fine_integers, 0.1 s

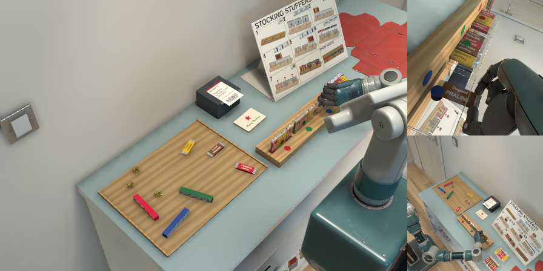R 454 -536 99, 94 0 -35, 0 100 -1, 9, tips 17 30 106, 18 64 108, 7 44 65, -10 42 58, -21 41 53. Base. Camera -89 588 1149, 48 -49 -73, -72 -69 -2
45393,-53602,9914,-107,19316,-77,943,1742,2952,10648,1774,6357,10825,655,4432,6472,-990,4209,5810,-2120,4063,5275,0,0,0

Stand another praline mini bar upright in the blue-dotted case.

45333,-53527,9437,-108,19327,-86,0,1786,3150,10544,1856,5788,10603,654,4430,6433,-1003,4218,5751,-2081,4062,5283,9,2,1
